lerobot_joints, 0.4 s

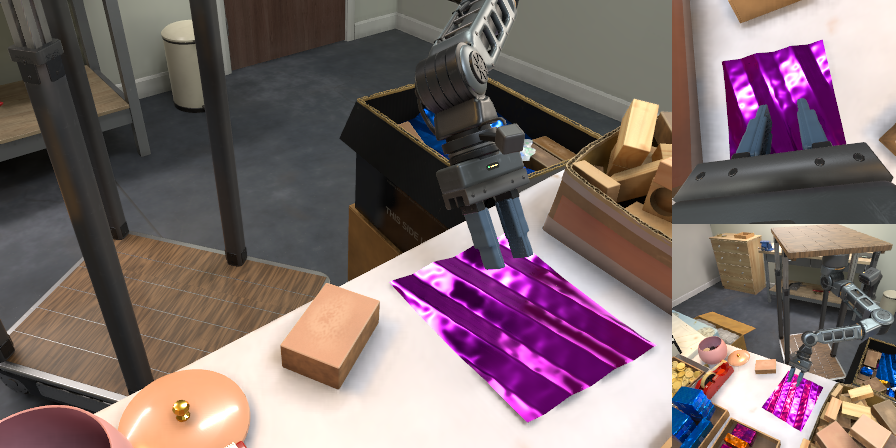R joints -20 81 99 114 -45 -63 118, 807 -353 94, 47 -43 -77, -68 -74 1, 35. Torso joints 238. Camera 778 -949 565, -24 76 -61, 95 30 0
{"j1.pos": -20.1, "j2.pos": 81.5, "j3.pos": 98.5, "j4.pos": 113.5, "j5.pos": -44.8, "j6.pos": -63.1, "j7.pos": 118.3, "grip.pos": 37, "t1.pos": 237.6}

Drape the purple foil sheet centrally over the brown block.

{"j1.pos": -18.1, "j2.pos": 77.6, "j3.pos": 101.6, "j4.pos": 104.5, "j5.pos": -41.9, "j6.pos": -56.9, "j7.pos": 121.8, "grip.pos": 37, "t1.pos": 237.6}
